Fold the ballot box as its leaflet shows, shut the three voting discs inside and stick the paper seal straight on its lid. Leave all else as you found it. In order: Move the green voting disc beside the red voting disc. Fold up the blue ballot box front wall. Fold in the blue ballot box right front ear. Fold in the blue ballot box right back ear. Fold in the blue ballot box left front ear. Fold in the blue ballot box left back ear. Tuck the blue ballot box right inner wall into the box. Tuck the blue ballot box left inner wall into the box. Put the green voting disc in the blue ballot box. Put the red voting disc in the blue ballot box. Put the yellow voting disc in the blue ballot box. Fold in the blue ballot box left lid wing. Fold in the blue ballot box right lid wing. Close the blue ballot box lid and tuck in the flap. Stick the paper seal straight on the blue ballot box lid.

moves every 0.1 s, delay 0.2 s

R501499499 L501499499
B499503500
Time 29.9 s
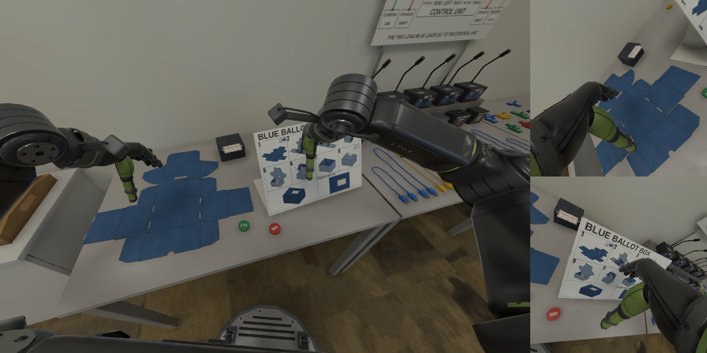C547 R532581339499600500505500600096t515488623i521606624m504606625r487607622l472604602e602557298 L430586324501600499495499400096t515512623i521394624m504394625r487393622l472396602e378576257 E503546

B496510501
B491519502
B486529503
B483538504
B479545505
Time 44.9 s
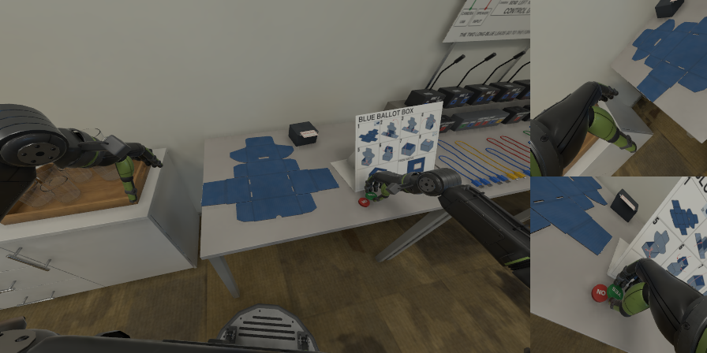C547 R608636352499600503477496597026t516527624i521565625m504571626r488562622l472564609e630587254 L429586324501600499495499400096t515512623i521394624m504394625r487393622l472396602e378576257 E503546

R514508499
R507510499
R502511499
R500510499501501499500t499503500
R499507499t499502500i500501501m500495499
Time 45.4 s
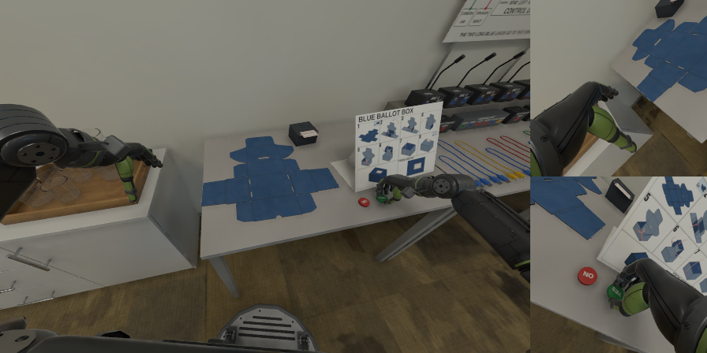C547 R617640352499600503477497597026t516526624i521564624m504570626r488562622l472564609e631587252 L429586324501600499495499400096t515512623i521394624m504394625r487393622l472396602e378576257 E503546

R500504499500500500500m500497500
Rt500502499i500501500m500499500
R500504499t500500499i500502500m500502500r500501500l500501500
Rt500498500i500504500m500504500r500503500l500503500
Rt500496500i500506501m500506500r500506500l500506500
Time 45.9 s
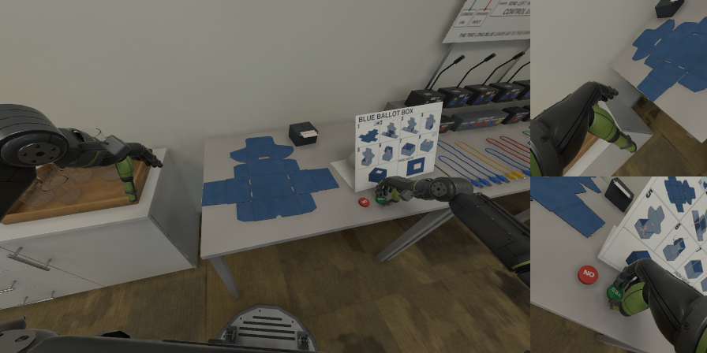C547 R618642352499600505478495597027t515524624i521563624m504569626r488562622l472564609e630588252 L430586324501600499495499400096t515512623i521394624m504394625r487393622l472396602e378576258 E503546

Rt500486500i500520502m500514500r500520500l500515501
Rt500488500i500524502m500510500l500515500
Rt500492500i500521501r500512500l501514500
Ri500504500r500504500
Ri500497500
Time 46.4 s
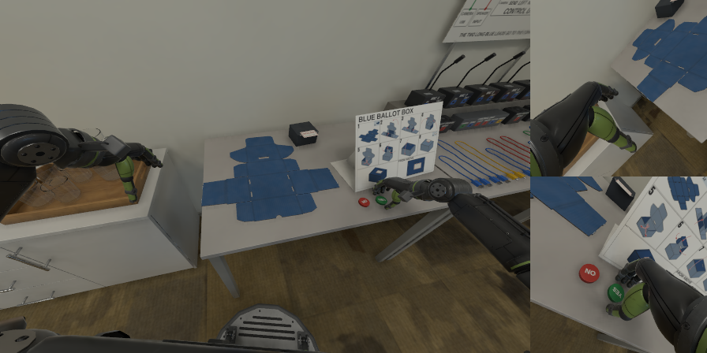C547 R617643352499600504478496597058t515511625i521585626m504583626r488582622l472581609e630588252 L429586324501600499495499400096t515512623i521394624m504394625r487393622l472396602e378576257 E503546

hold
hold
R499482500 L507505512502500500500t500490501i500510501m500511500r500511500l500508504
R497465500 L514512526504500500500t500489501i500512501m500512500r500512500l500509505
R494459502 L518515532505501500500t500487501i500513500m500512500r500512500
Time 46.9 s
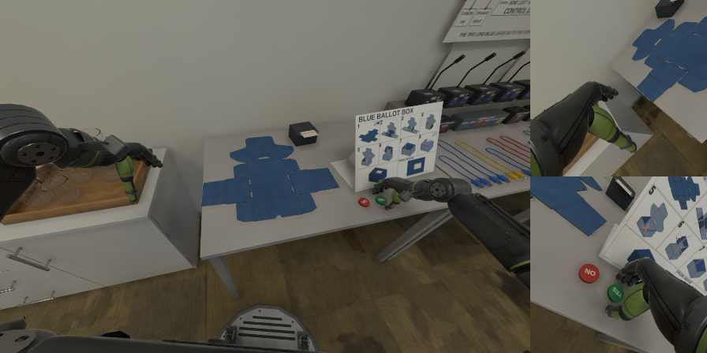C547 R617641352499600504478496597057t515511625i521583626m504583626r488583622l473585609e630587252 L431587326501600500495500400096t515510624i521397625m504396625r487396622l472397603e379577259 E503546

R488462503500499500500t500506500i500495500m500493500r500494500l500495500 L517515532506501500500t500488500i500511500m500512500r500512500l501507503
R477468506502497501500t500504500i500498500m500498500l500494500 L517514532506500500500t500488500i500512500m500512500r500512500l501509503
R467475509505496502500t501518498i500491499m500495499r500494500l500494500 L517514531506500499500t500488500i500513500m500512500r500512500l501510502
R457483512506495502500t500504500i500495500m500494500r500494500l500497500 L517514531506500499500t500489500i500512500m500512500r500512500l500513501
R451488514507495502500t500503500i500495500m500494500l500496500 L517514531506500500500t500490500i500506500m500511500r500511500l500511500
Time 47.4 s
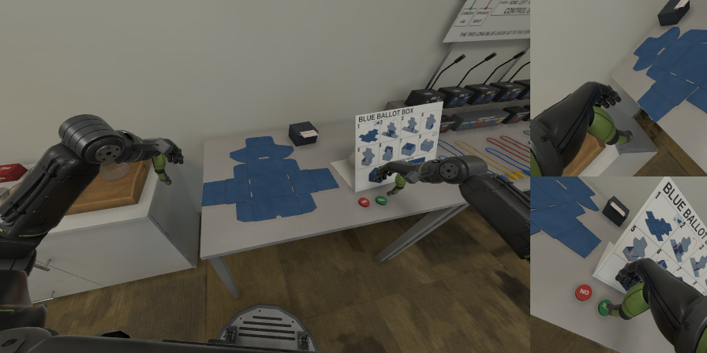C547 R608623355498600507475492596046t515518624i521578625m504579626r488577622l473579609e631584255 L440595344501600509494509401057t515490624i521419625m504417625r488417622l473413609e388588272 E503546

R449492516507495503500t499499500i500497500m500495500e488511518 L517514531506501500500t500492500i500505500m500505500r500505500l500509500
R449493516507495503500t501514497i500492499m500497499l500497500 L517514531506501500500t500498500i500503500m500504500r500504500l500503500
R450492518507495503500t499500500i500499500m500499500 L516515531506500500500t500497500i500503500l500502500
R451493520507495503500t500498501i500501500 L516514531506500500500t500495499i500503499m500503499
R456494525507496502500 L517514531506500499500t500499500i500501500m500501500
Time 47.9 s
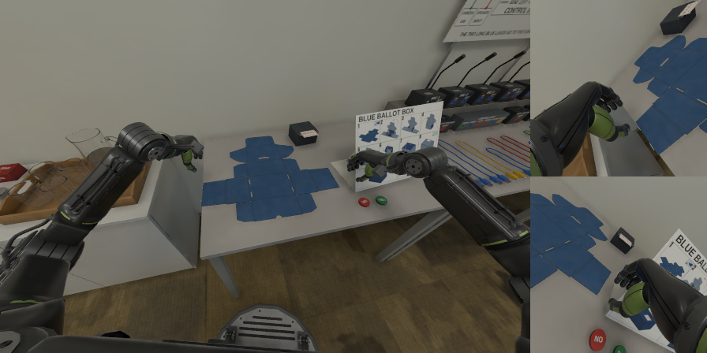C547 R584618363493598518467480592028t516528623i521570625m504572625r488572622l473575609e626588262 L449602360501598518493518402038t515480625i521427625m504427625r488427622l473425610e396594279 E503546

R460496531505497501500 L517514531506500499500
R464496537504498501500t500499500 L517515531505501500500t500501500m500499500
R467497541503498501500 L516515531505501500500
R469498543503498501500 L515516528506500499500
R471499544503498501500 L513518524506500499500
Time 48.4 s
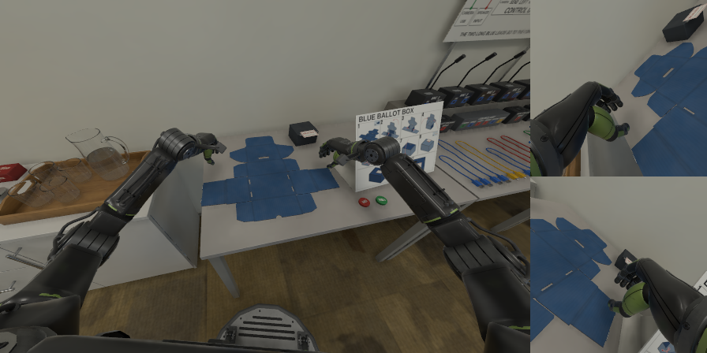C547 R559616382488596527462471588035t515522625i521572625m504572626r488572622l473574610e607594282 L459611379502596527492527404035t515478624i521428625m504428625r488428622l473425609e410600287 E503546

R474502541504499501500 L510521519505500500500
R478507535504499500500 L507523514
R484518526 L505526509502500500500
R490527517 L504528506
R496536508 L502531503
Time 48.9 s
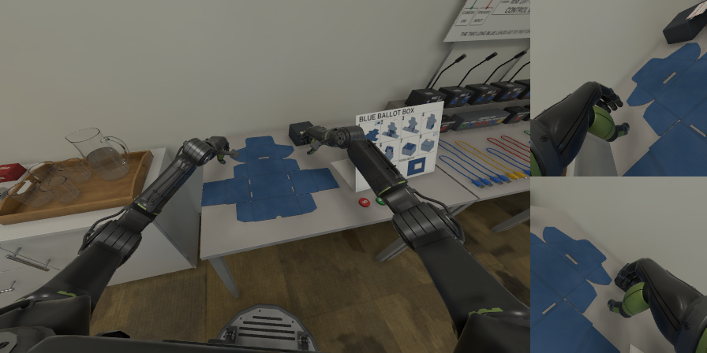C547 R546620402486594530459467585035t515522625i521572625m504572626r488572622l473574610e587590296 L464623389502594534492534406035t515478624i521428625m504428625r488428622l473425609e419604289 E503546

R500539503 L501530501
R501526500 L500518499
L500505498
hold
hold
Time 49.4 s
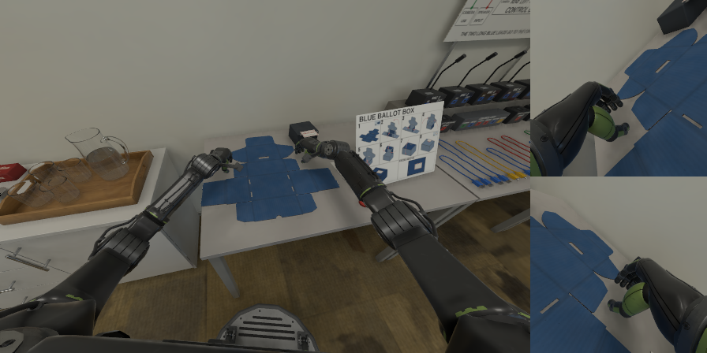C547 R544635405486594531459466585035t515522625i521572625m504572626r488572622l473574610e580593297 L465635390503594534492534406035t515478624i521428625m504428625r488428622l473425609e421608286 E503546

R501499498
hold
hold
L501498499
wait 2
L500498499
hold
R500502498 L501502499
R500508498 L502508499
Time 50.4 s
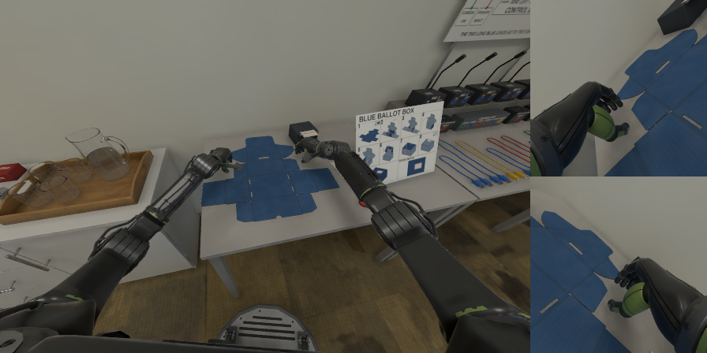C547 R544635405486594531460466585035t515522625i521572625m504572626r488572622l473574610e580593297 L465635390503594534492534406035t515478624i521428625m504428625r488428622l473425609e421608286 E503546

R500513498 L503513498
R500514498 L503514498
R500511497 L503511498
hold
hold
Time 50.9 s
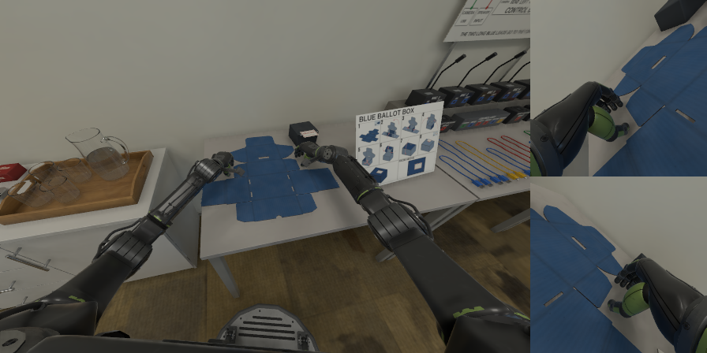C547 R544641405486594531460466585035t515522625i521572625m504572626r488572622l473574610e578595297 L466640390503594534492534406034t515477624i521428625m504428625r488428622l473425609e423610285 E503546

Lt501503501
hold
R500499499
R500500499 Lt501504501
R500501499
R500502499
R500503499 Lt501505501
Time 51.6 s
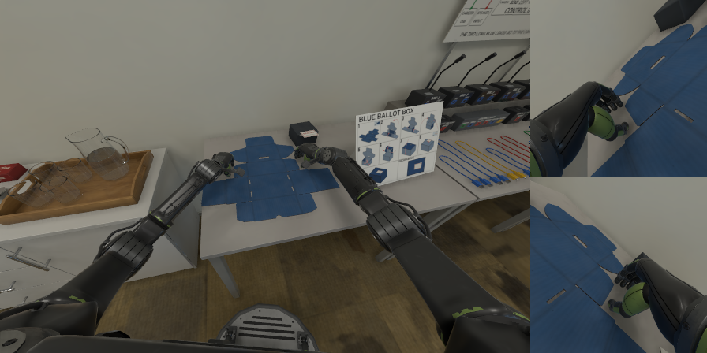C547 R544641405486594531459466585035t515522624i521572625m504572626r488572622l473574610e578595297 L466640390503594534492534406033t514476624i521428625m504428625r488428622l473425609e423610286 E503546

hold
Rt500499500 Lt502506501
hold
Rt500498500 Lt502506501
R501502493500501500500 L502503496500501500500
R502502483500502500500 L504502490500502500500t502507501
R504501476500503500500t500497501 L505502484500503500500
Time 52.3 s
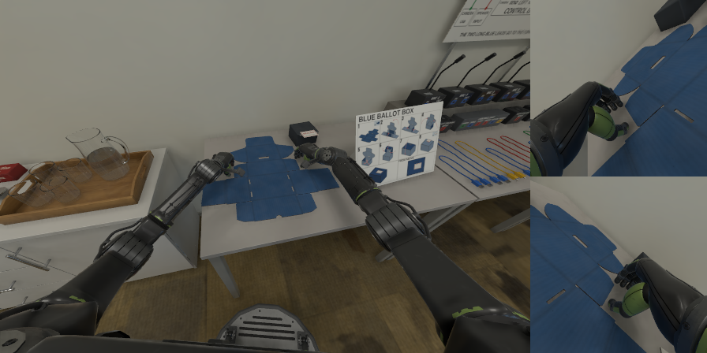C547 R544641405486594531460466585034t515523624i521572625m504572626r488572622l473574610e579595297 L466640390503594534492534406034t515477624i521428625m504428625r488428622l473425609e423610286 E503546

R505501473500503501500t500496501 L505501482500503500500t502508501
R504501473500503501500t500495501 L505501483499503500500
R504502473500504500500t500495501 L505502484499504500500
R504502473499504500500t500495501 L505502484500504500500t500507500
R504502473499503500500t500494501 L505502483500504500500
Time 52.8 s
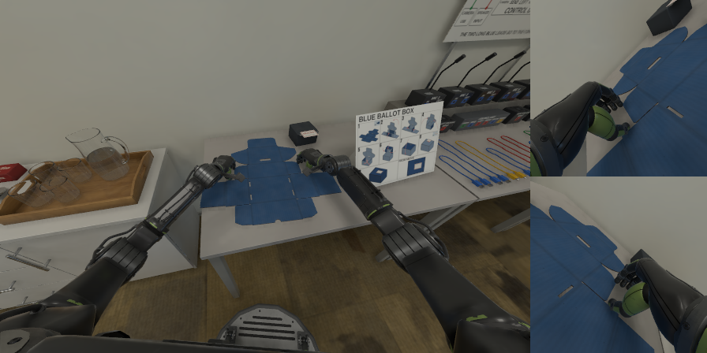C547 R546641394487594532464465587033t515524624i521572625m504572626r488572622l473574610e588603288 L468640384505594534488534407035t516478625i521428625m504428625r488428622l473425609e420612282 E503546

R505502473499503500500 L505502483500503500500
R505503474499504500500 L505501484499503500500t500506501
R505503474500504500500t501494500 L505502484499504500500
R504503473500503500500t501493500 L505502484500504500500t500505501
R504503473499503500500 L505502483500504500500
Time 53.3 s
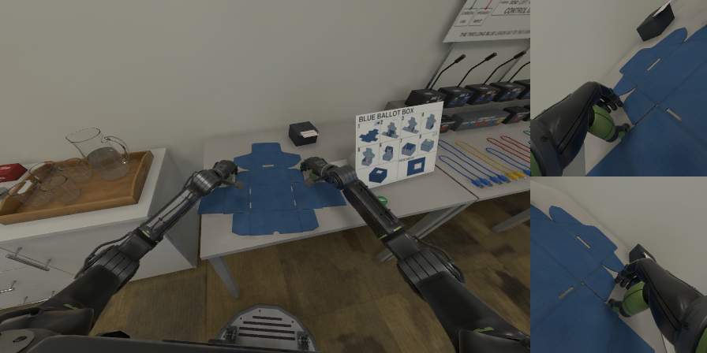C547 R548641381489594533470466589034t515523624i521572625m504572626r488572622l473574610e595610277 L471640376507594534482534408037t516480624i521428625m504428625r488428622l473425609e416613278 E503546

R504503474499504500500t500493501 L505502483499504500500t500505500
R505503474499504500500t500493501 L505502483499503500500
R505503473499503500500 L506502484500503500500t500504500
R505503473499503499500 L506501484500504500500
R504503474500504499500 L505501483500504501500
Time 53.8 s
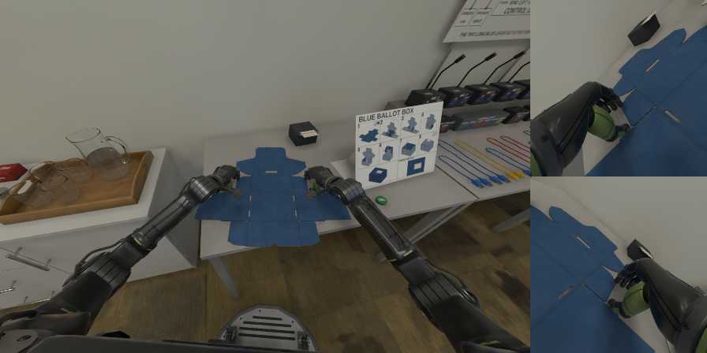C547 R551641368491594534477465591035t515523624i521572625m504572626r488572622l473574610e599616265 L474640369509594533476534409036t515479624i521428625m504428625r488428622l473425609e413614274 E503546

R503503479 L503501487500503501500t501503501
R502503488499501500500t499492501 L502501493
hold
hold
R501489499t499500501i500496500m500494500r500494500l500496500 L500490498t501510500i500493500m500494500r500493500l500494500
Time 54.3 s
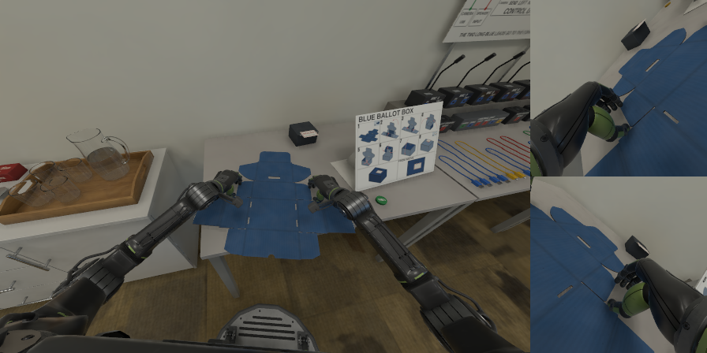C547 R552641358492594534481465592035t515522624i521572625m504572626r488572622l473574610e602619257 L476640363511594533471535411036t515479625i521428625m504428625r488428622l473425609e411614271 E503546

R500478498500499500500t500503500 L501479495t501518500i500487500m500488500r500487500l500490500
R495480496500493499500t500506500i500496501m500494500r500494500l500496500 L507478484501503499500t500513499
R489491493499486499500t500507499i500496500m500494499r500494500l500495500 L513485469502507498500t500504499l500495500
R487496493499483499500t500505500i500495500m500494500r500494500l500495500 L516491461503509498500t500498500l500497500
R487498493499483499500t500505500i500493500m500495500r500494499l500495500 L518492459503510498500t500497500
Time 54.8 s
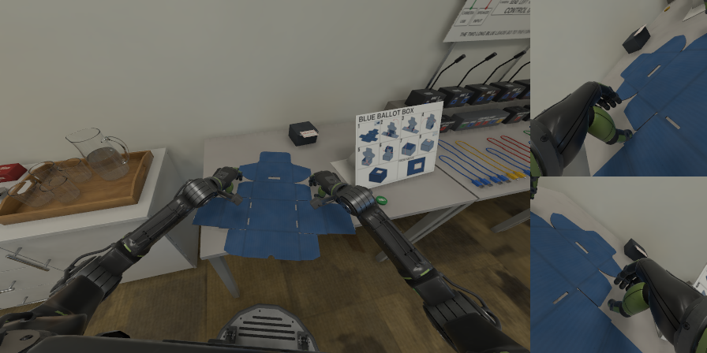C547 R551635357491594532474467591027t515524625i521568626m504566626r488566622l473570610e605615259 L478633357512594533468535412063t515494624i521416625m504417625r488416622l473416610e408613269 E503546

R487498493499483499500t500504500m500495500r500494499l500494500 L519493459503510499500
R487498493498483499500t500505500i500494500m500494500r500494500l500494500 L518493459503510499500
R487498493498482499500t500505500i500493500m500495500l500494500 L518493458502510498500
R487498493499482499500t500505500i500494500m500495500r500495500l500494500 L518494458502510498500e492499485
R487498493499483500500t500505500i500493500m500495500r500495500l500494500 L518495459503509498500e494501483
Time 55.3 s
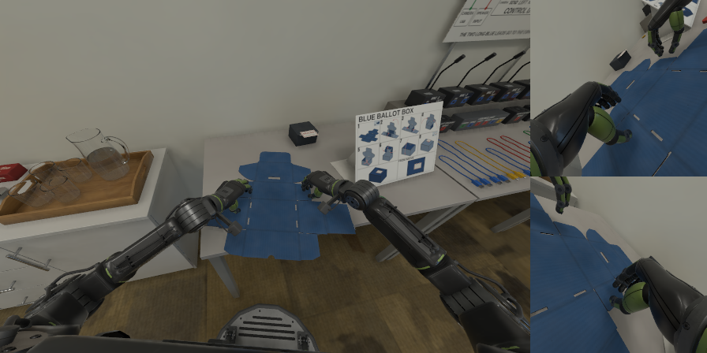C547 R543635353484595525446470578011t515532624i521559626m504557626r488556622l472561610e611607264 L488629336521591536454541421060t515491624i521416625m504416625r488415622l472413610e403614260 E503546

R487499493499483500500t500505500i500494500l500495500 L517497460504508497500e497505479
R486499493499483499500t500505500 L517501461506507495500e499508471
R486499494499483499500t500505500 L516505463507505494500
R486502496499482499500t500502499i500499499m500499499 L515507464508505493500
R485506498499482499500t500505498i500498499m500498499 L515509464508504493500
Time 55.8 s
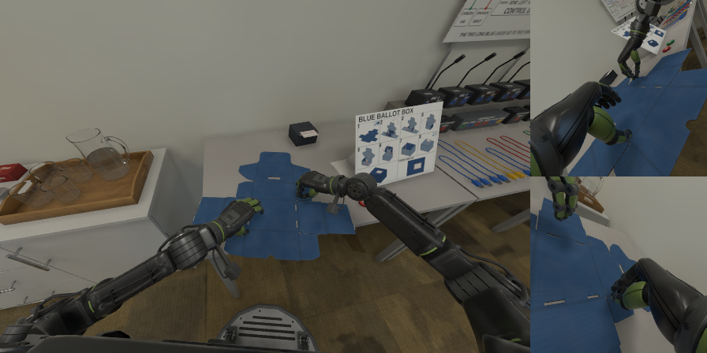C547 R537635350478596518425472560000t515538625i521551626m504551626r488551622l472554610e611603269 L497628317531587538447549431060t515491624i521416625m504416625r488415622l472413610e402616250 E503546

R483510500499483499500 L515510464508504493500
R484510501499484499500t501506499 L515509467508504493500
R490507501500490499500t501506499 L509505480
L503501493
Rt501504499
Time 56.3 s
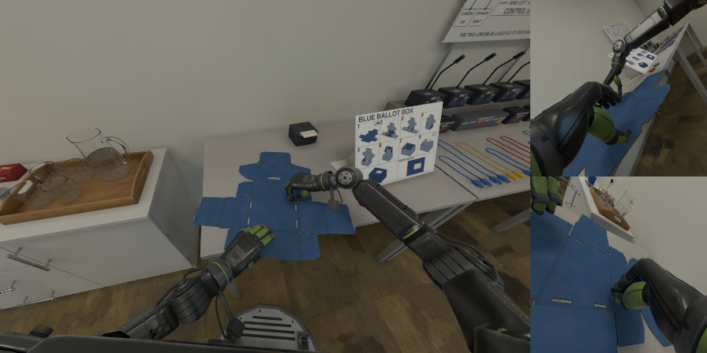C547 R528639349475597507408474531000t514539625i521548625m504549625r488551622l472553610e603603279 L506632298545575549450566444060t515491624i521416625m504416625r488415622l472413610e407620223 E503546

R500499500500500500500i500501500
R500499499
hold
hold
hold
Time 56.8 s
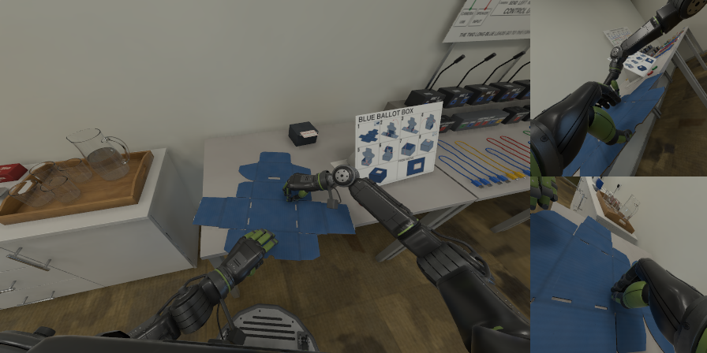C547 R528639349476597507408475530000t514539625i521548625m504549625r488551622l472553610e603603279 L507632298545575549450566444060t515491624i521416625m504416625r488415622l472413610e407620223 E503546

hold
Rt500503498
hold
Rt501504498
Rt501505499
R500503499t501505499
R501507499
R501509498i501501500
R501508498
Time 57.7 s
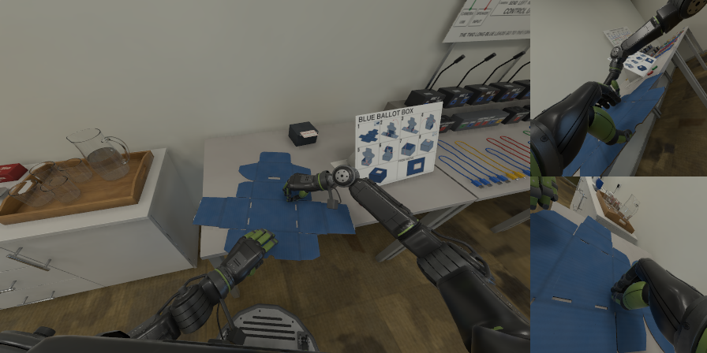C547 R528640349476597508408475530000t514539624i521548625m504549625r488551622l472553610e603603278 L507632298545575549450566444060t515491624i521416625m504416625r488415622l472413610e407620223 E503546

R500505499
Rt502517493i499495497m501497498
Rt504530484i498486492m501493496
Rt506538476i498481489m501490494
Rt505530482i499484491m500492496
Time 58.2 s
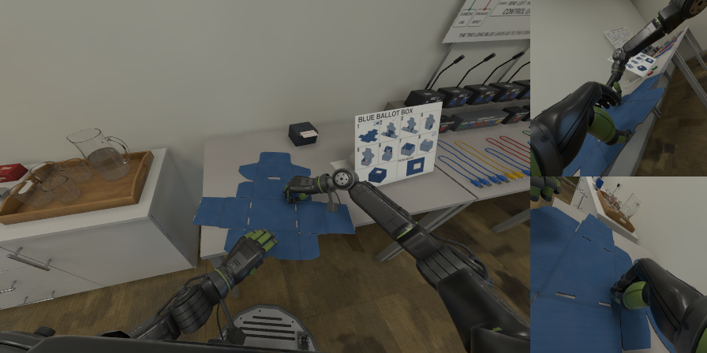C547 R528643349476597508408474530000t514542623i521548625m504549624r488551622l472553610e603604278 L507632298545575549450566445060t515491624i521416625m504416625r488415622l472413610e407620223 E503546

R499503499t504520489i500488494m500494497
R500506499t506528483i500482490m501492496
R500508500t507531480i499479489m502491496
R501509500m502492496
R501509500t507529482
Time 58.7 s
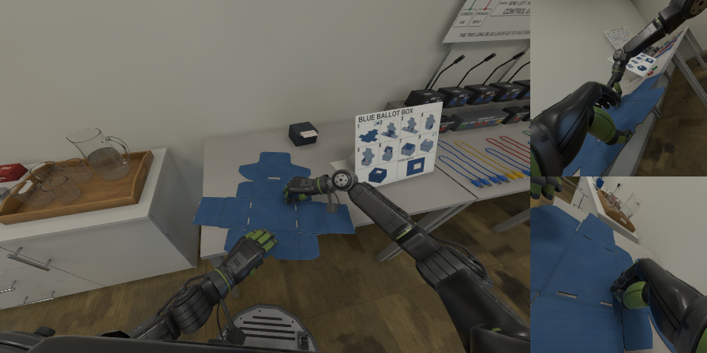C547 R528643349475597508408474530000t513548620i521549624m502548623r488551622l472553610e602605278 L507632298545575549450566445060t515491624i521416625m504416625r488415622l472413610e407620223 E503546

hold
Ri499479489 L500500501500500499500
Rt506523486i499483492m502493497
Rt504516491i500487495m502495498
R500510500t503508495i501492497m502498499 L500502501
